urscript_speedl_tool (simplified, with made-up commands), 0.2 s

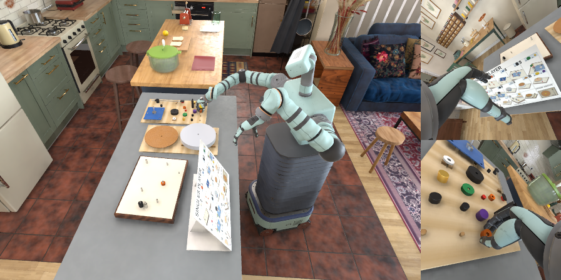R -59 1067 1470, 0 100 0, -77 -1 64, 17, tips 13 24 105, 20 52 106, 5 54 105. L 151 698 770, 0 100 0, 92 0 39, 81, tips 13 10 103, 18 -89 104, 3 -90 105. Base. Camera 1089, 1 68 74, 100 -1 0

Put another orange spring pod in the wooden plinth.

right: speedl(in_tool([0.000, 0.002, -0.017, 0.00, 0.00, 0.00]), a=5)
right: rq_move(252)
right: set_thumb([0.000, 0.000, 0.000])
right: set_index([0.000, 0.000, 0.000])
right: set_middle([-0.002, -0.007, -0.001])
left: speedl(in_tool([0.000, 0.000, 0.000, 0.00, 0.00, 0.00]), a=5)
left: rq_move(0)
left: set_thumb([0.000, 0.000, 0.000])
left: set_index([0.000, 0.000, 0.000])
left: set_middle([0.000, 0.000, 0.000])
set_base([0.000, 0.000, 0.00])
